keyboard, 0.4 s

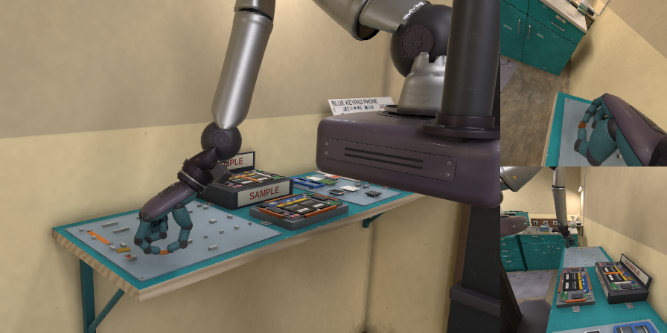R -152 338 776, 0 100 0, -94 0 -33, 4, tips 18 33 106, 18 59 108, 7 45 65, -10 41 58, -21 41 53. Base. Camera 355, 1 21 98, 100 -3 0

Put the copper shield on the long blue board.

> d3 r2 w3 e1 x4 thumb -1 -1 0 middle 0 0 -1 ring -1 1 -1 little 0 1 -1
